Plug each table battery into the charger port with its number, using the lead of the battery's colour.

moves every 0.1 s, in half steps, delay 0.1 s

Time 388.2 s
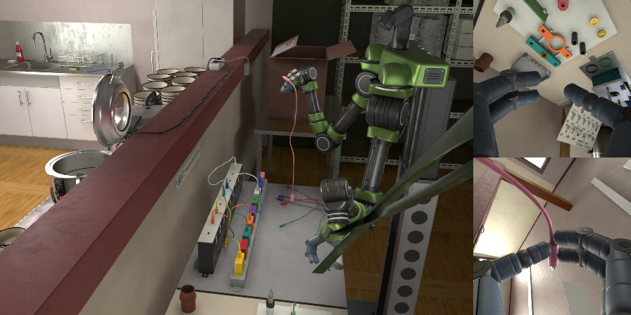C523 R555611728465463414555418513003t500490626i512510630m488511630e619694750 L562700517461591486552509415025t500521629i512480631m488480630e617699596

R496544495
R500536500
R501534502
R503532500502500499500
R503530500
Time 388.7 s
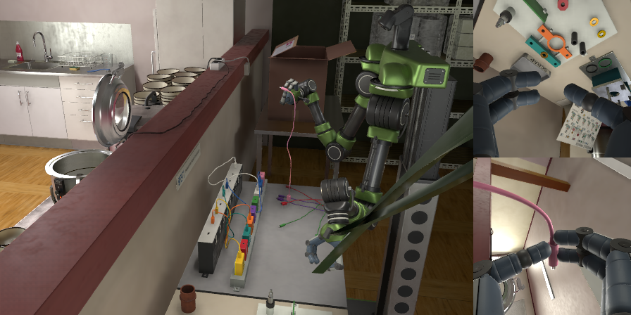C523 R554619727460456420548415522003t500490626i512510630m488511630e626698744 L562700517461591486552509415025t500521629i512480631m488480630e617699596

R503530500
R503528500
R503526500
R503524500
hold
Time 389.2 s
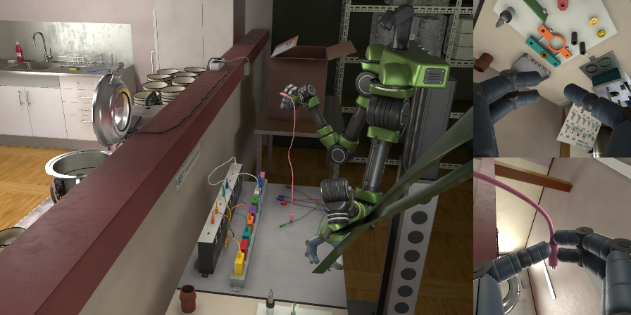C523 R554625727460457419548415522003t500490626i512510630m488511630e630699741 L562700517460591486552509415025t500521629i512480631m488480630e617699596

R504508502
hold
hold
hold
R503498500
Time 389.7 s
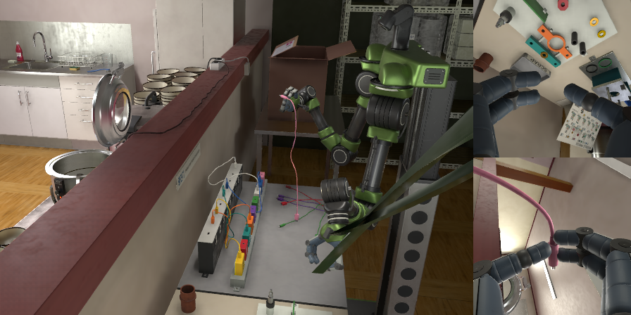C523 R554627727460457419548415522003t500490626i512510630m488511630e631699740 L562700517460591486552509415025t500521629i512480631m488480630e617699596

hold
hold
hold
hold
R498524514490504493500
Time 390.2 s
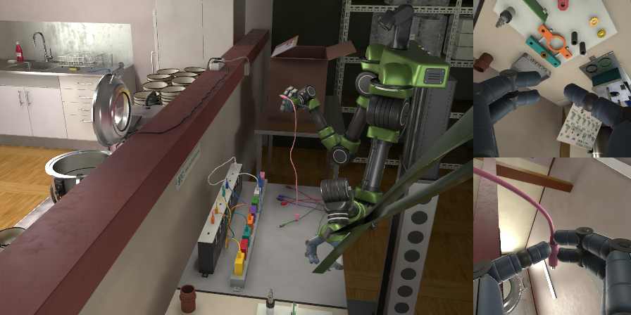C523 R554627727460457419547415522003t500490626i512510630m488511630e631699740 L562700517460591486552509415025t500521629i512480631m488480630e617699596

R490552527478508484500
R481586546463514472500
R476608556455518465500
R475622565450520462500
R473628566449520460500
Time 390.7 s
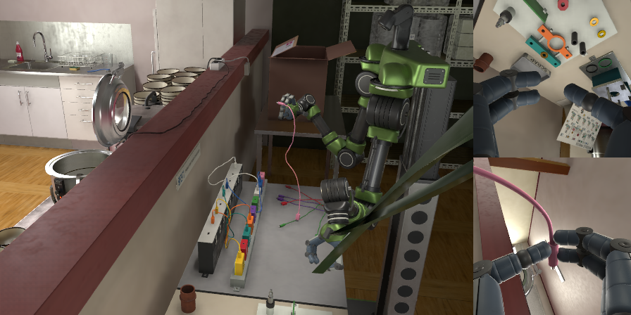C523 R550641734447449432537414535003t500490626i512510630m488511630e643702731 L562700517460591486552509415025t500521629i512480631m488480630e617699596

R472628567448520461500
R472628567449520463500
R473628566449520463500
R476628566449520463500
R478628565449520463500
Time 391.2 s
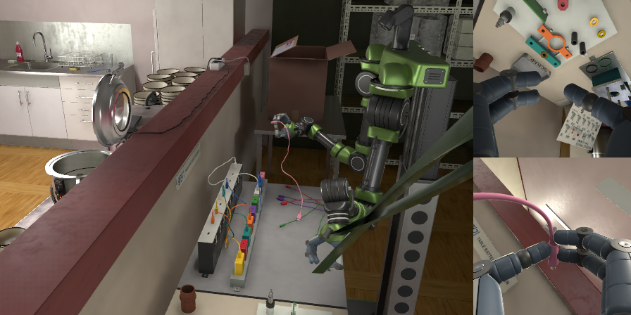C523 R544664747427446458523423559003t500491626i512510630m488511630e650702725 L562700517460591486552509415025t500521629i512480631m488480630e617699596

R477628564448520466500
R477628561448520466500
R477628564449520467500
R480628564449520467500
R481626566451520469500
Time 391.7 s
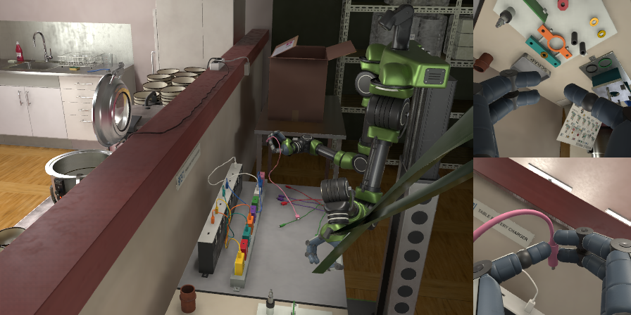C523 R539691761411456487516444582003t500491626i512510630m488511630e653702722 L562700517460591486552509415025t500521629i512480631m488480630e617699596

R483626569452518471500
R484626570453516472500
R487628568454512474500
R490626564455508475500
R493614552458504479500
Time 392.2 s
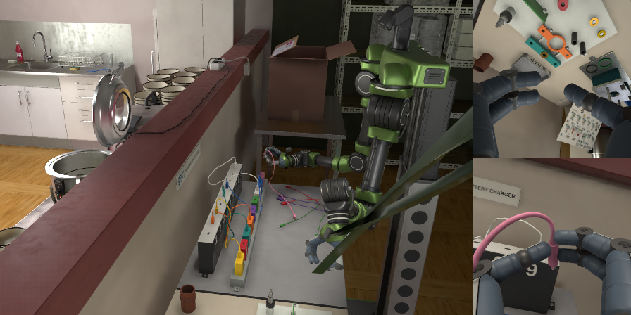C523 R534718775404474510518471594003t500491626i512510630m488511630e649702727 L562700517460591486552509415025t500521629i512480631m488480630e617699596

R495596538466502483500
R498562521477500489500
hold
R502508503
hold
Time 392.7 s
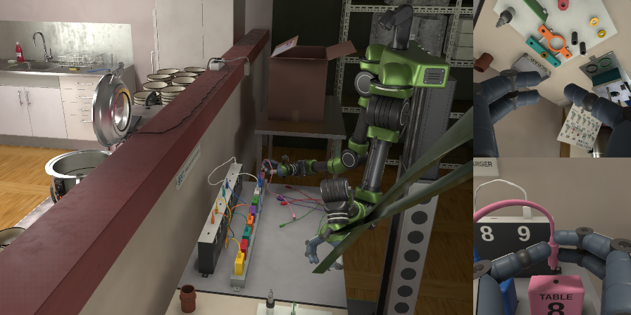C523 R533736783402488516517491598003t500491626i512510630m488511630e642702734 L562700517460591486552509415025t500521629i512480631m488480630e617699596

hold
hold
R505510504498500497500
R506520505496500495500
R505522506496500495500
R501518504
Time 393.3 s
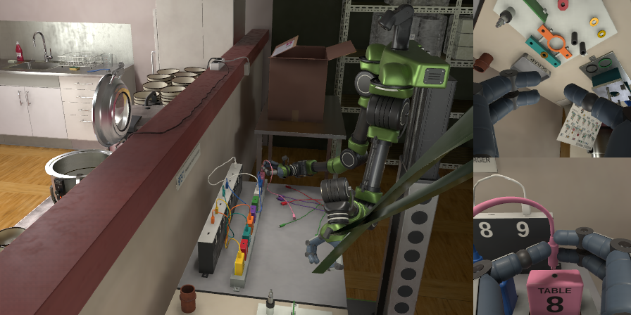C523 R534738783402490516517492598003t500491626i512510630m488511630e642702735 L562700517460591486552509415025t500521629i512480631m488480630e617699596

R498514504499500498500
R497512502
R498510501
R500512500
hold
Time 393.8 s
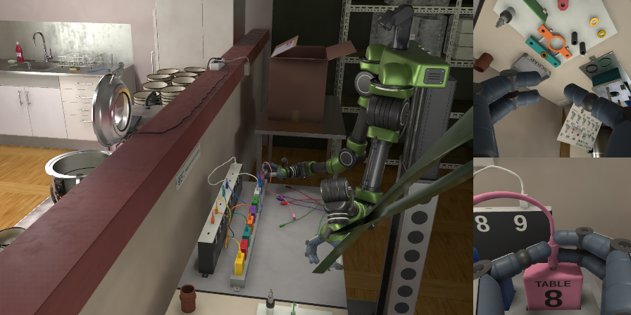C523 R533741784402491516517492598003t500491626i512510630m488511630e640701736 L562700517460591486552509415025t500521629i512480631m488480630e617699596

hold
hold
hold
R503512500
R503518500
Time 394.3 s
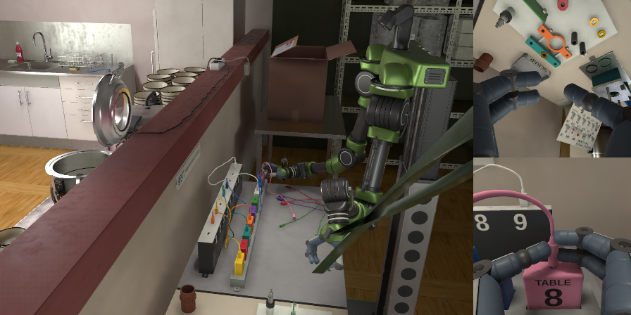C523 R533742784402491516517492598003t500491626i512510630m488511631e640701737 L562700517460591486552509415025t500521629i512480631m488480630e617699596

R503524500
R503526500499500498500
R502526499499500496500
R502528499
R502520499499500496500
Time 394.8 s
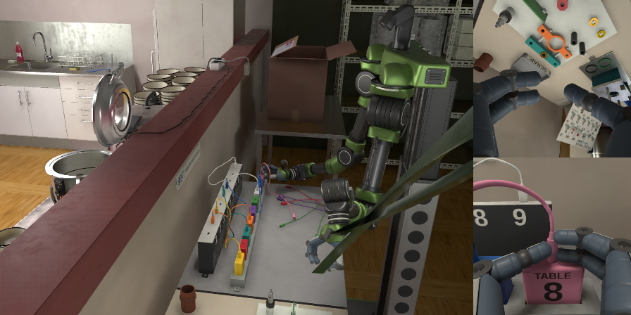C523 R533744784402491516517492598002t500491626i512510631m488511630e638701739 L562700517460591486552509415025t500521629i512480631m488480630e617699596

hold
R502512499
R502506499
R502502499
hold
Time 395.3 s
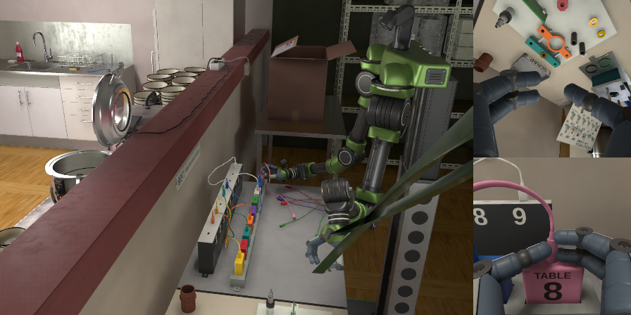C523 R533744784402492516517492598002t500491626i512510631m488511630e639701738 L562700517460591486552509415025t500521629i512480631m488480630e617699596

hold
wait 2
R503500500t500505497i500495497m500494497
R504498499499500498500t500499500i500499500m500499500
R518490497499500491500t500498500i500502500m500501500
R536482496499498481500t500497500i500503500m500503500
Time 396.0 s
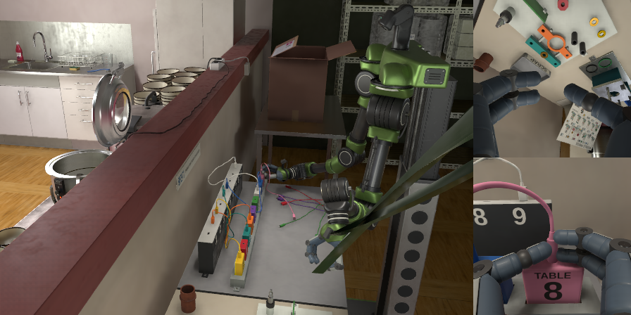C523 R533744784402494516517492598003t500491626i512510631m488511631e640701737 L562700517460591486552509415025t500521629i512480631m488480630e617699596

R550474508507492473500t500496500i500505500m500504499
R559468527518486467500t500492501i500509500m500509500
R561466547530476463500t500492502
R563466563540468459500t500493502
R564466572546462457500t500496502
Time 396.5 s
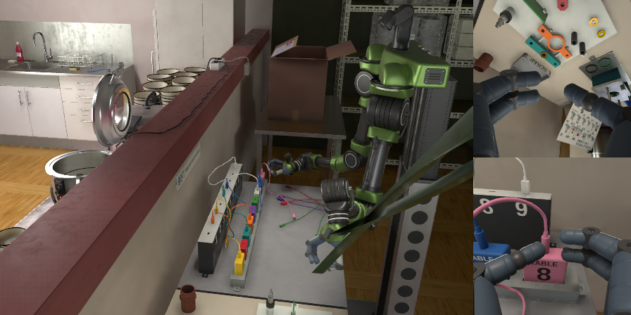C523 R542740786401510510508482598018t500483627i512518631m488518630e645702732 L562700517460591486552509415025t500521629i512480631m488480630e617699596

R565466574547460459500
R563466568543460464500t500499501
R555470556537464469500t500499501
R537478538525474480500
hold
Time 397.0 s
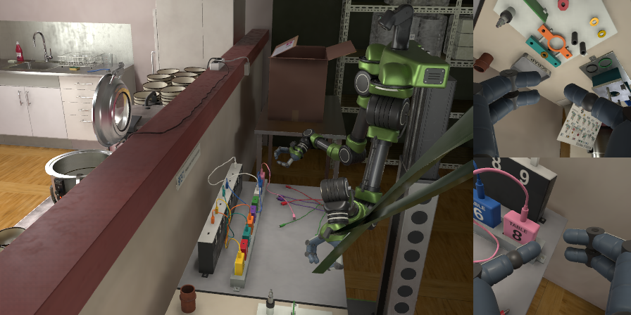C523 R555734800407536491474456586024t500479629i512520631m488521631e641700743 L562700518460591485552509415025t500521629i512480631m488480630e617699596

hold
R501498502502498499500
hold
hold
R502498469518486504500
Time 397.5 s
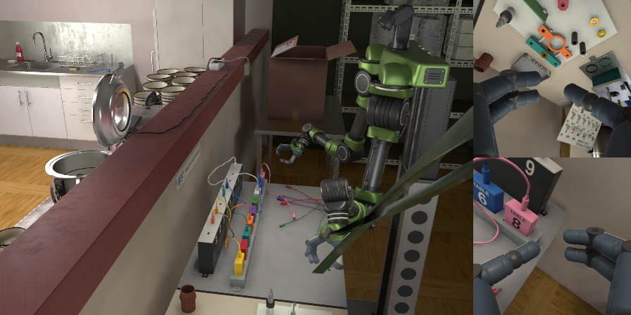C523 R557732802410542488467453582025t500479629i512520631m488521631e640700746 L562700517460591486552509415025t500521629i512480631m488480630e617699596

R500496436536470509500
R503500394559446514500
R505502370573426519500
R510510360578412523500
R515518363576406524500
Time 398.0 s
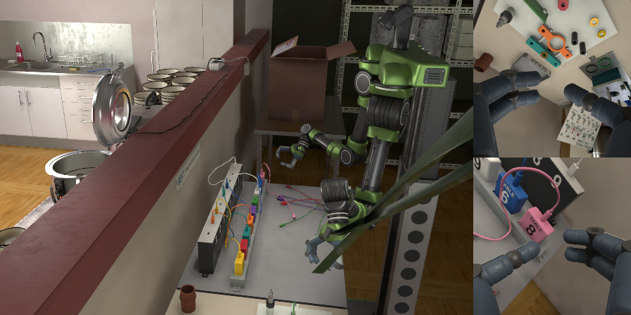C523 R557733785413541474451428549025t500479629i512520631m488521631e644702734 L562700517460591485552509415025t500521629i512480631m488480630e617699596

R518526374572402525500
R519530383569402524500
R521534392568400525500
R521536396566400527500
R520538402564398528500
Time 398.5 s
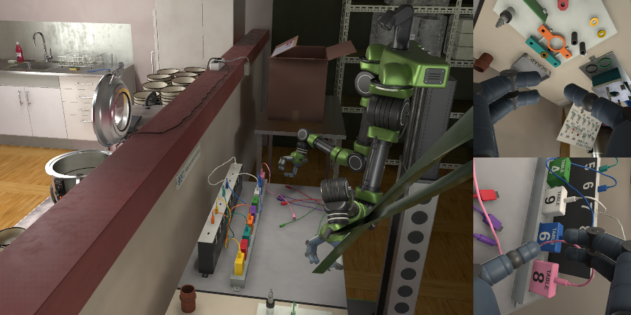C523 R560738761432548445455413480025t500479629i512520631m488521631e649702726 L562700517460591485552509415025t500521629i512480631m488480630e617699596

R521538406563398526500
R521538409562398524500
R520538412562398524500
R520536412560398526500
R520534412559396524500
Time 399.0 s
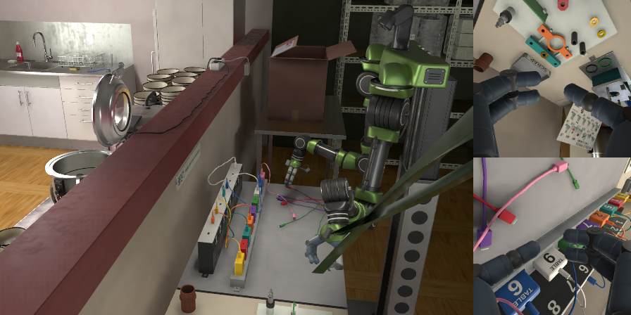C523 R565747739471570435513435425025t500479629i512520631m488521631e659702720 L562700517461591486552509415025t500521629i512480631m488480630e617699596

R519532413556396524500
R517532414556396524500
R515534415556396524500
R515536418556396524500
R514544423557396521500
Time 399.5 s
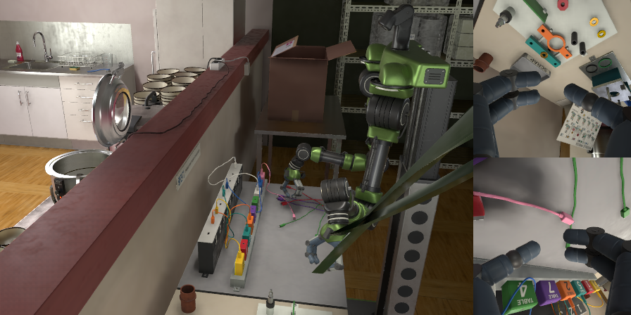C523 R568754722500591459575473439025t500479629i512520631m488521631e668701724 L562700517461591486552509415025t500521629i512480631m488480630e617699596

R513550432556400519500
R510552449551412515500
R509550464541428512500
R506534481526454509500
R504518492
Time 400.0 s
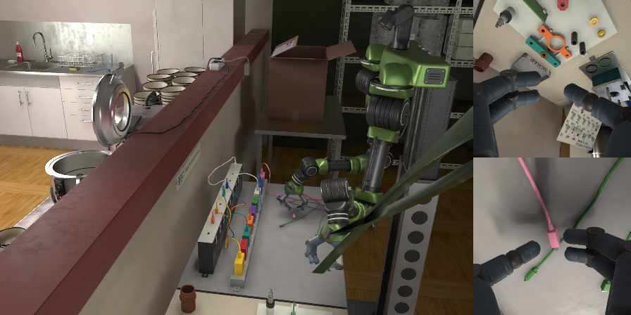C523 R570764711504600494599495488025t500479629i512520631m488521631e670700729 L562700517461591486552509415025t500521629i512480631m488480630e617699596

R503506498504492502500
hold
hold
hold
R501486502510500500500
R501474502523498498500
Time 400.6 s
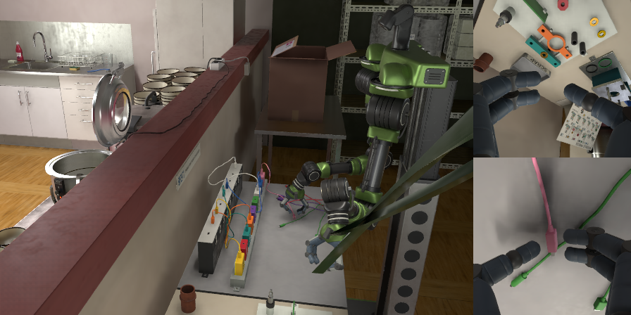C523 R571766710503600501600497499025t500479629i512520631m488521631e670700730 L562700517460591486552509415025t500521629i512480631m488480630e617699596

R500464500540498498500
R502468499550500498500
R503486498550500498500
R503504498543500498500
R503512500529500499500
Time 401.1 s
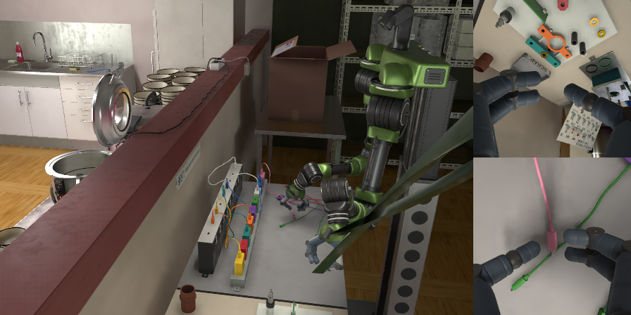C523 R571761711504596529600496499025t500479629i512520631m488521631e663701732 L562700517460591486552509415025t500521629i512480631m488480630e617699596

hold
hold
hold
hold
R500484480484500502500
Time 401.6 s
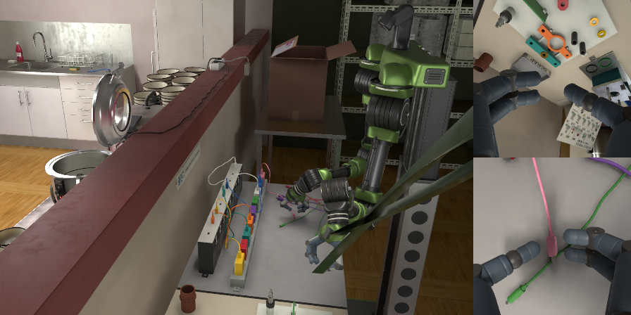C523 R571763711504592538600496498025t500479629i512520631m488521631e661702732 L562700517460591486552509415025t500521629i512480631m488480630e617699596

R497470458467502502500
R493456429445504502500
R491454413431506500500
R490458401421506500500
R490462397418506500500
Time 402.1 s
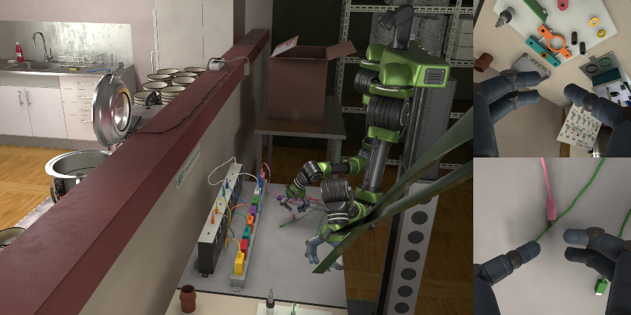C523 R569757699504600509600496497025t500479629i512520631m488521631e662701732 L562700517460591486552509415025t500521629i512480631m488480630e617699596

R491466395417506501500
R491466395416506499500
R492464397416506499500
R492462400417506498500
R493464411426506497500
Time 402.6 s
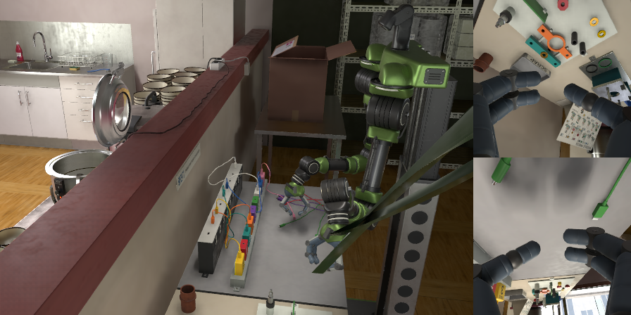C523 R567748673504585448600493496025t500479629i512520631m488521631e664701730 L562700517460591486552509415025t500521629i512480631m488480630e617699596

R495468427439506497500
R497478455462504498500
R499488478480502500500
hold
R503498500497500500500
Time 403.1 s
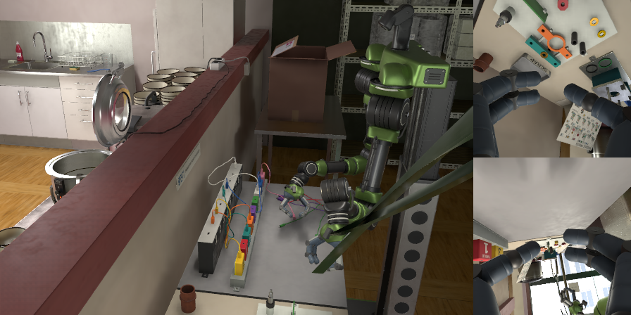C523 R566744663503568427599491496025t500479629i512520631m488521631e664701730 L562700517461591486552509415025t500521629i512480631m488480630e617699596

hold
hold
R504496502 L504494502
R503482500e500482500 L504480502e500482500
R501462502e500464500 L504460502e500464500
R501444502e500448500 L501444502e499448498
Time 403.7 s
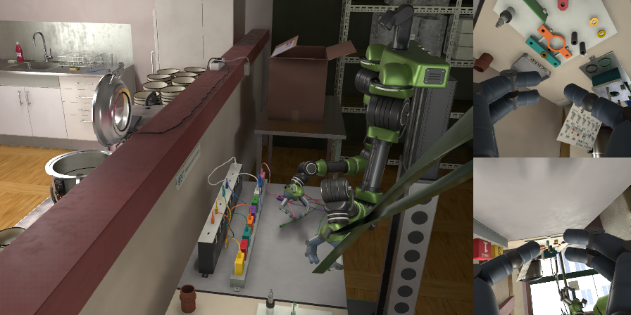C523 R566743663503567426599490496025t500479629i512520631m488521631e664701730 L562700517461591486552509415025t500521629i512480631m488480630e617699596

R502440503e500444500 L501438502e498444497
R504444502e500444500 L501442502e499444498
R503458500e500452500 L504456502e502452503
R503476500 L504476502
hold
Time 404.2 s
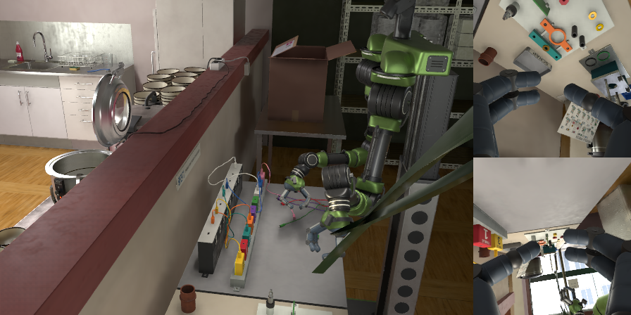C523 R566732663503567426599490496025t500479629i512520631m488521631e664690730 L562688517460591486552509415025t500521629i512480631m488480630e616688595

hold
hold
R504514522511500502500
R507530544522498504500
R511552573537496503500
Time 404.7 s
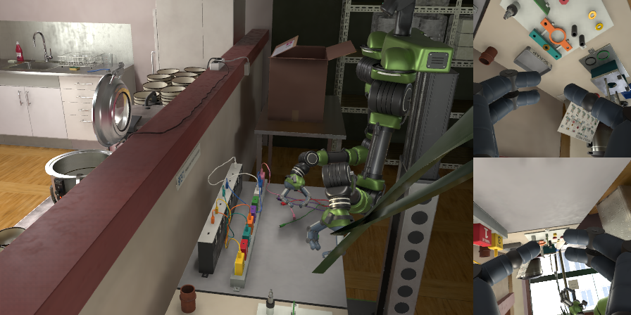C523 R566732664503569428599491495025t500479629i512520631m488521631e664689730 L562688517461591486552509415025t500521629i512480631m488480630e617686596

R512564592546496506500
R513572604552494504500
R514574608555494505500
R515574610557494504500
R515574613558494505500
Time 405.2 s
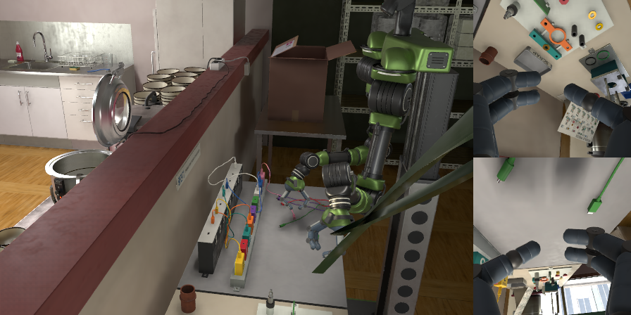C523 R568748686503591458600495497025t500479629i512520631m488521631e668688730 L562688517460591486552509415025t500521629i512480631m488480630e617686596

R515572613557492504500
R513570611557492504500
R512568592550492501500
R511562571541492502500
R508542541527494500500
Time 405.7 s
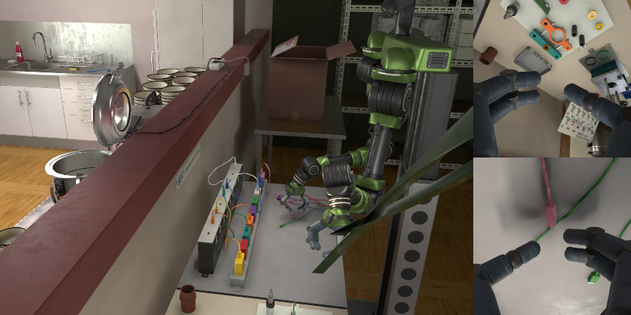C523 R570762706503600491600497501025t500479629i512520631m488521631e669688730 L562688517460591486552509415025t500521629i512480631m488480630e617686596

R505522521
hold
hold
hold
R500486500513500501500
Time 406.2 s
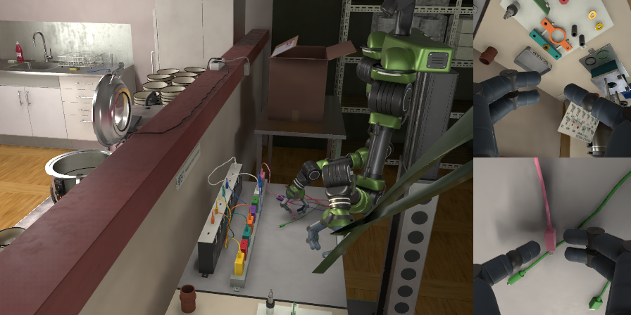C523 R571766710503600500600497503025t500479629i512520631m488521631e668688730 L562688517460591486552509415025t500521629i512480631m488480630e617686596

R500474500524500500500
R499466498540502501500
R500468500550504501500
R500488500552504500500
R500506500544504500500
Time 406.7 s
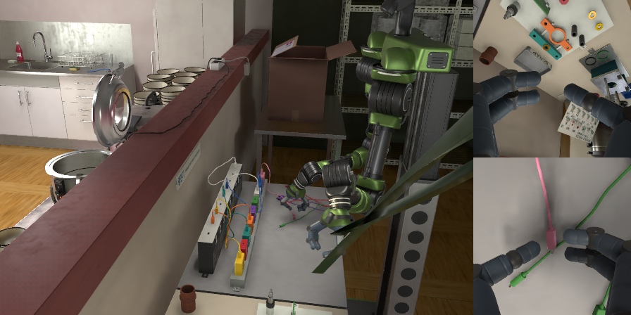C523 R571761710503597526600497501025t500479629i512520631m488521631e663689732 L562688517460591486552509415025t500521629i512480631m488480630e617686596

R500514500529502499500
hold
hold
hold
hold
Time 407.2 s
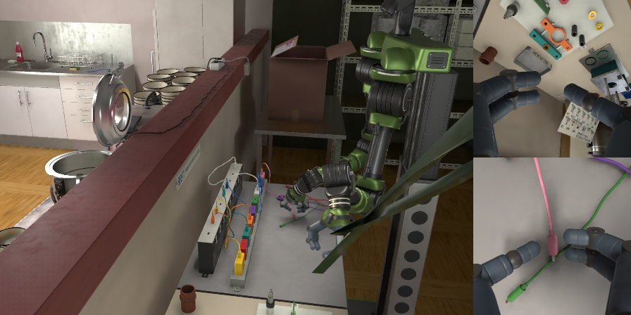C523 R570763711504592538600496499025t500479629i512520631m488521631e659689731 L562688517460591486552509415025t500521629i512480631m488480630e617686596

R503504500488500501500
R501508502478498501500
R502512503470498502500
R502514503467498502500
R502514503467498502500
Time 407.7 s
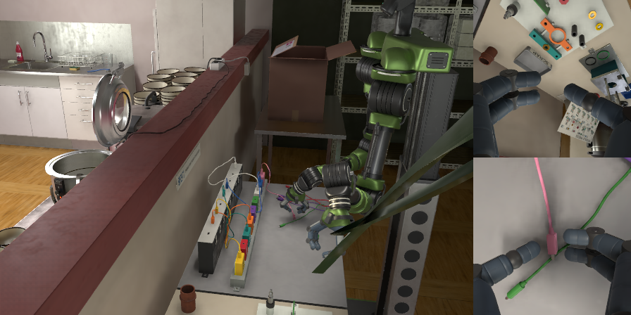C523 R570764710503596527600496500025t500479629i512520631m488521631e661689731 L562688517461591486552509415025t500521629i512480631m488480630e617686596

R501514502468496501500
R498520501477498502500
R496522501
R491518501
R486508501
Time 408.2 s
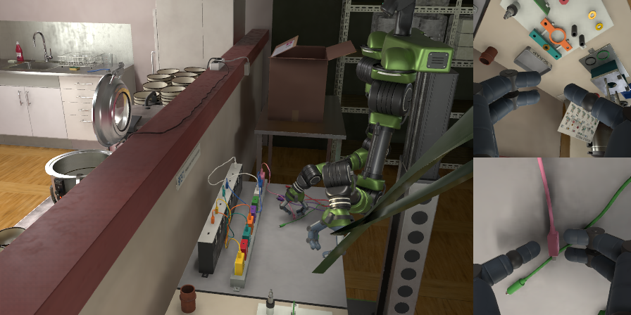C523 R570769710502599510600497502025t500479629i512520631m488521631e665688730 L562688517460591486552509415025t500521629i512480631m488480630e617686596

R481498501
R480496500
R481494501
R481494501
R481494501
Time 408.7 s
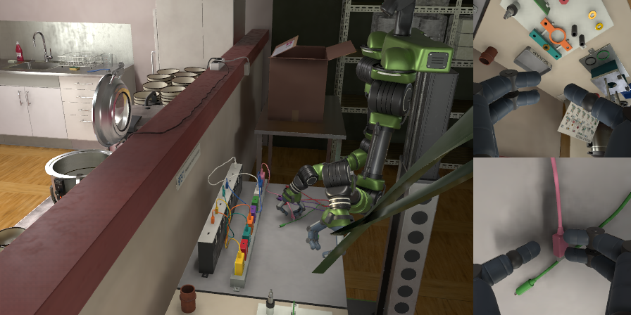C523 R565768710502599510600498502025t500479629i512520631m488521631e661689729 L562688517460591486552509415025t500521629i512480631m488480630e617686596

R486492501
R498484501
R511476502
R516478501
hold
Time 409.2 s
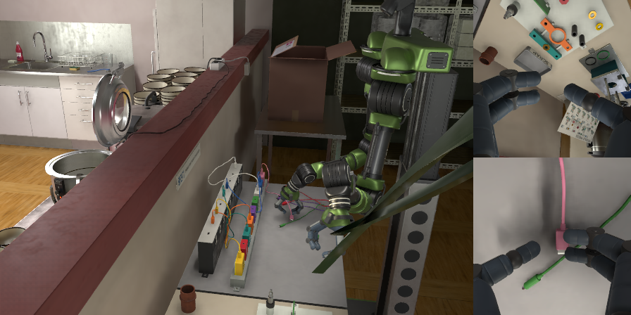C523 R565765710502599510600498502025t500479629i512520631m488521631e662689729 L562688517460591486552509415025t500521629i512480631m488480630e617686596

hold
hold
hold
hold
R507508503493502500500
R512516503487506499500
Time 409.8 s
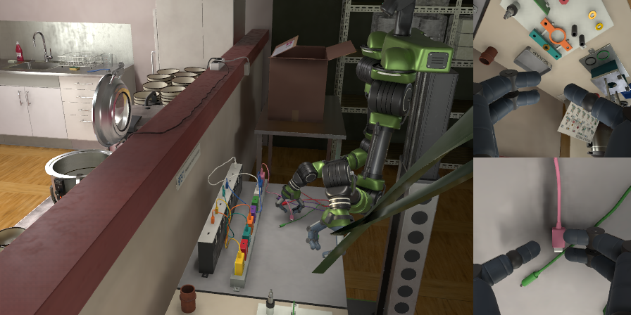C523 R565765710502599510600498502025t500479629i512520631m488521631e662689729 L562688517461591486552509415025t500521629i512480631m488480630e617686596

R518522504483510500500
R518524504483510500500
R514526502
R508528501
R503526500497500500500
